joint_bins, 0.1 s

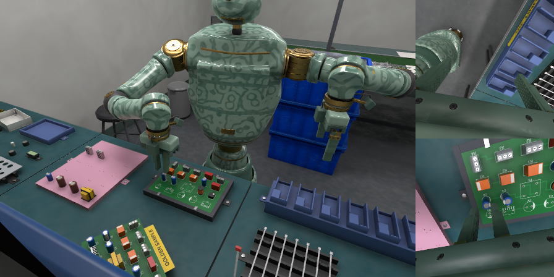R joints 70 33 -58 104 122 -140 -52, 488 -167 60, 0 0 -100, 24 97 0, 22. L joints 97 69 -72 122 145 -130 12, 405 311 171, -1 0 -100, 100 1 -1, 110. Torso joints 285. Base. Camera 1070 102 574, -82 -17 -54, -21 98 2

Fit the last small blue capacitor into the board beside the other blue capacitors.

128 134 130 126 127 131 131 64 128 128 128 128 128 128 128 255 128 128 128 128
